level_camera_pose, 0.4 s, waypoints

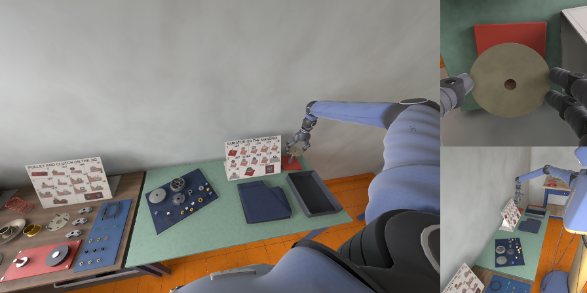R 568 799 791, -1 100 0, -100 -1 5, 89, tips 0 -61 176, 15 51 178, -15 51 178. Base. Camera 1735, 0 69 72, 100 1 0
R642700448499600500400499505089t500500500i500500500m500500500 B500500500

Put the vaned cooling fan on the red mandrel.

R642707448498600499400498506074t500511500i500490499m500490499
